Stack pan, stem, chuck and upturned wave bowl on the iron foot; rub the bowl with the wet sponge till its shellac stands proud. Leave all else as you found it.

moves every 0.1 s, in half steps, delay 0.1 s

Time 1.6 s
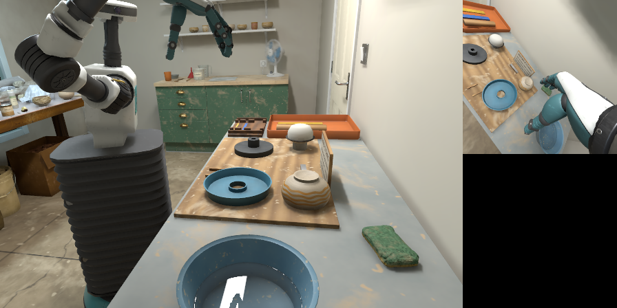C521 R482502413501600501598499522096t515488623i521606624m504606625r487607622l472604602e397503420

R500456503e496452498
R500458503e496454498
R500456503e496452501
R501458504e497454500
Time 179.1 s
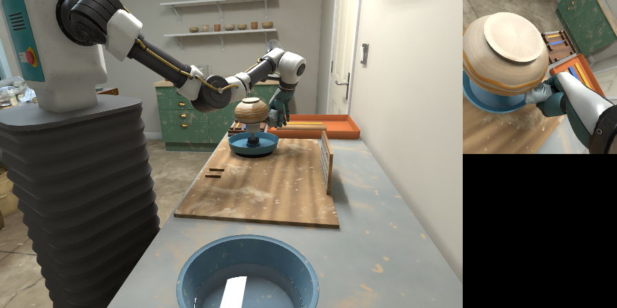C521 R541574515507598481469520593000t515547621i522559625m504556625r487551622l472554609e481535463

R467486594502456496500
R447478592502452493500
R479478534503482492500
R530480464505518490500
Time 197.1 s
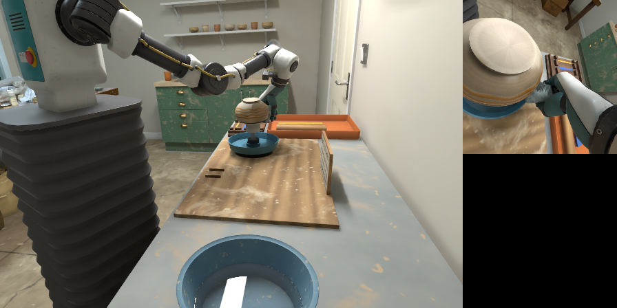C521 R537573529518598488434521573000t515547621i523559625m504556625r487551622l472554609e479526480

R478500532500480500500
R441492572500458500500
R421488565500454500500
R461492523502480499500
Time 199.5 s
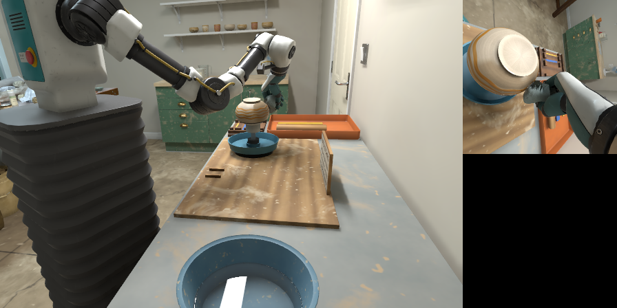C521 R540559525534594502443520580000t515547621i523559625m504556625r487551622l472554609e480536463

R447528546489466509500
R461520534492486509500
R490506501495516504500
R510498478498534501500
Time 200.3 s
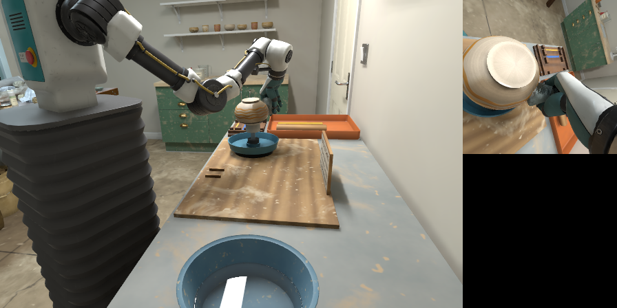C521 R537564524525596490458520588000t515547621i523559625m504556625r487551622l472554609e478537466

R503496458498556504500
R501496455498558504500
R495498454501558504500
R489498454504560502500
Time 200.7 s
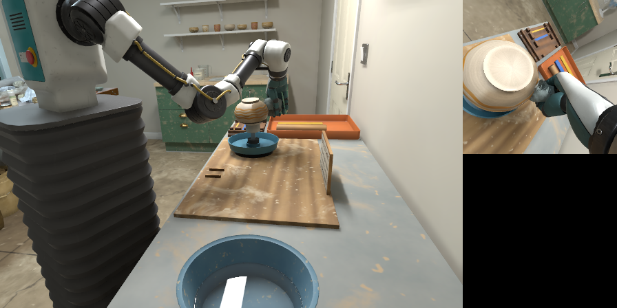C521 R538563515515597480496520598000t515547621i523559625m504556625r487551622l472554609e477541457

R487498454506560500500
R481498456507560499500
R476498460510558497500
R473498462513556494500
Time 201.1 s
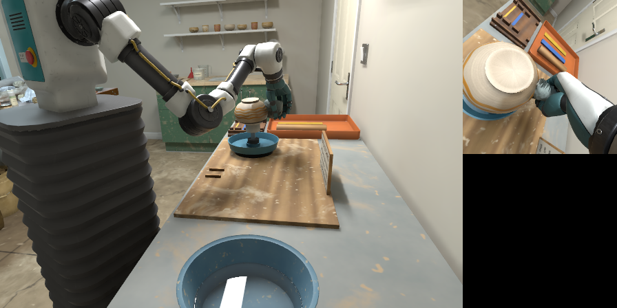C521 R535564505505598481543515589000t515547621i522559625m504556625r487551622l472554609e474546440

R470498468513552491500
R468498472511552491500
R465498475509550489500
R466498479508546491500
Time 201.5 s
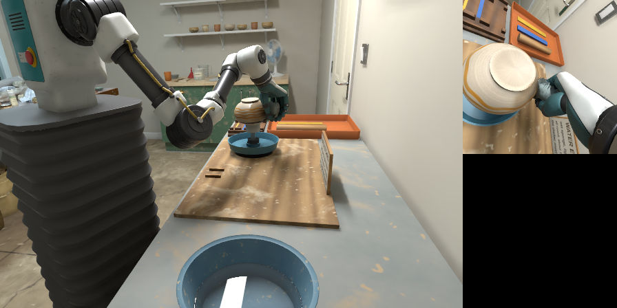C521 R531564500504599487570506571000t515547621i522559625m504556625r487551622l472554609e469550433

R467498483506542492500
R468498488503538495500
R471500488500532494500
R484496487500518497500
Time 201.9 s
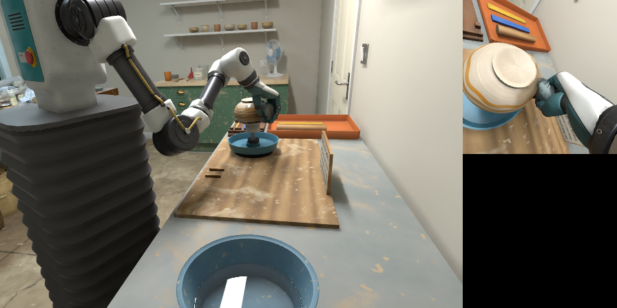C521 R525564496506599490588500547000t515547621i522559626m504556625r487551622l472554609e459556434

R497494484
R504494486499500498500
R502496490
hold
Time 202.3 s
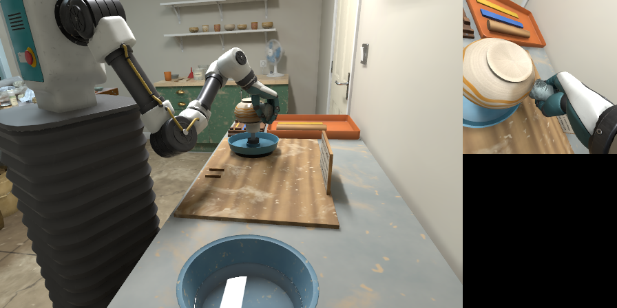C521 R525563493506599489591499542000t515547621i522559626m504556625r487551622l472554609e458556433

hold
R497496503
hold
hold
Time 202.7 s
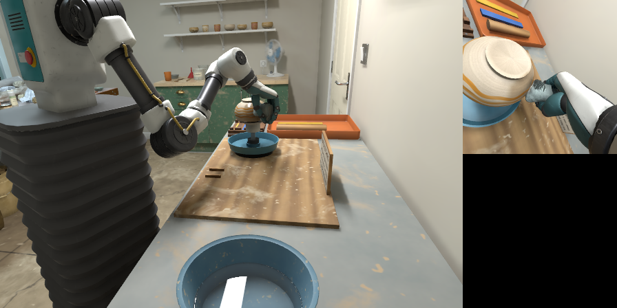C521 R525563492506599489591499542000t515547621i523559625m504556625r487551622l472554609e458556432

hold
hold
R500498503
hold
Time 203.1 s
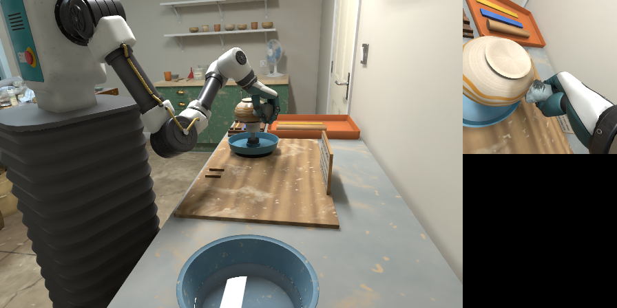C521 R525563492506599489591499542000t515547621i523559625m504556625r487551622l472554609e458556432

hold
hold
R506488482499498493500
R511480464497492487500
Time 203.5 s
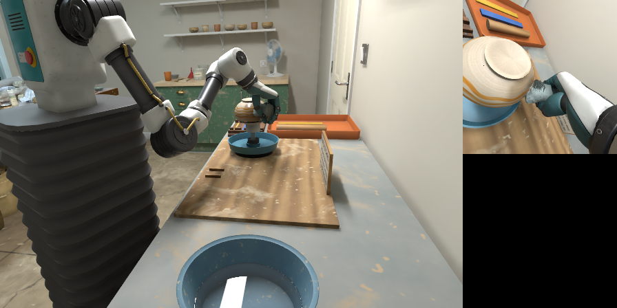C521 R526563491508599489591497542000t515547621i523559625m504556625r487551622l472554609e459555429

R510470462492482472500
R503466476488476458500
R498464489487472451500
R496466498485472449500
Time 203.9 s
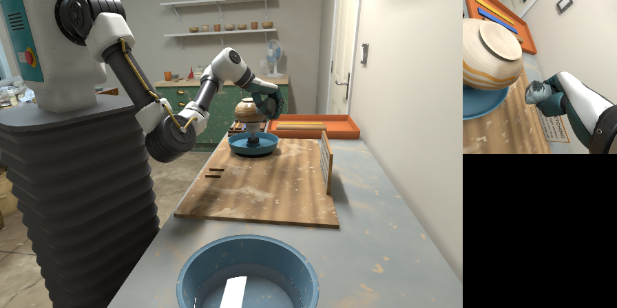C521 R529556485536592486579478557000t515547621i523559625m504556625r487551622l472554609e457553416

R495466504485470449500
R497468508487470451500
R498468513487472451500
R494470518487472451500
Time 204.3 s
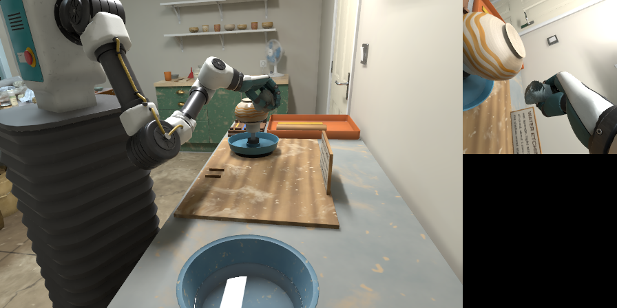C521 R529549486569571488554460574000t515547621i523559625m504556625r487551622l472554609e450553408

R494470526488470449500
R493470532488470449500
R493468541487470451500
R492470546487472451500
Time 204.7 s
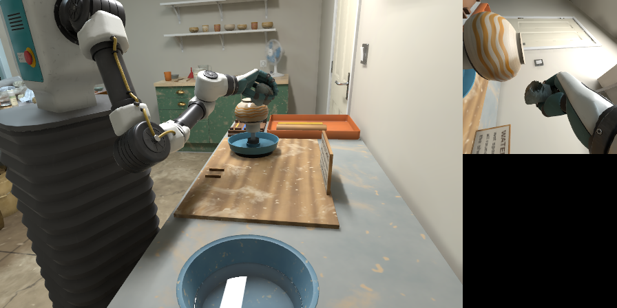C521 R529543491589545498525454585000t515547621i523559625m504556625r487551622l472554609e447552403

R492474543489476457500
R494480536491480468500
R497486527493486480500
R497490518497492487500
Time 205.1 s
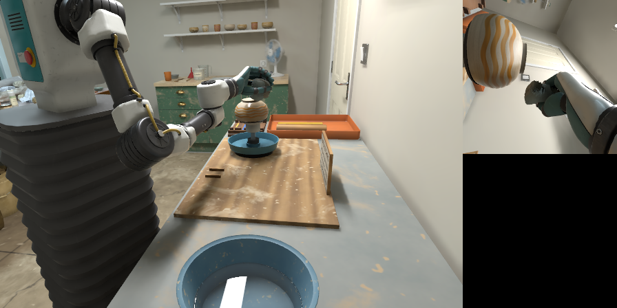C521 R528537499598519511498458591000t515547621i523559625m504556625r487551622l472554609e450550401

hold
hold
hold
hold
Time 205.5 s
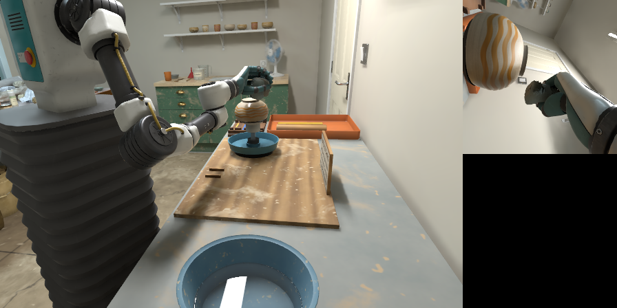C521 R528536501598515513494459591000t515547621i523559625m504556625r487551622l472554609e451549401

hold
R500496503
hold
R498496504
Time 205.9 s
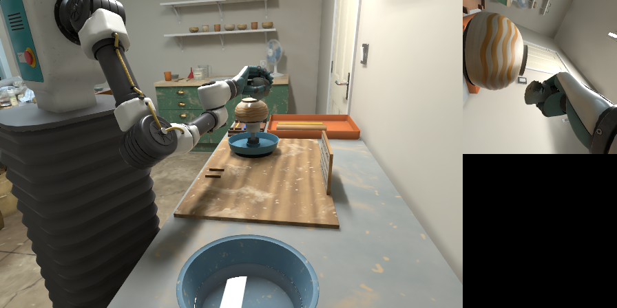C521 R528536501598515513495459591000t515547621i523559625m504556625r487551622l472554609e452548401

hold
hold
R514496504492496509500
R531496505486492517500
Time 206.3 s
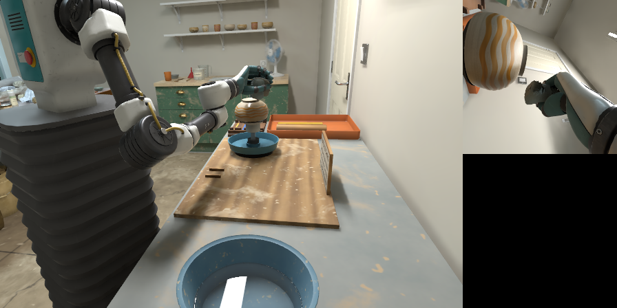C521 R528536501598516513495459591000t515547621i523559625m504556625r487551622l472554609e452549401

R535496507483490520500
R535498510483492523500
R533500511481490524500
R532502512480490525500
